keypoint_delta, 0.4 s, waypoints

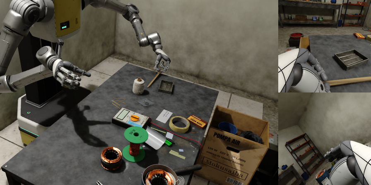R -167 497 836, 96 19 -22, -18 -24 -95, 104, tips 9 -10 133, 25 112 135, 7 113 135, -11 113 131. L 209 728 1374, -22 79 -57, -93 0 37, 0, tips 18 -39 123, 19 -60 125, 7 -48 69, -11 -46 61. Camera 752, 6 55 84, 99 -11 0

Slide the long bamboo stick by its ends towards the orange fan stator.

R500500500 L497500501499500499499500499t500496498i501505498m500500501r500501502
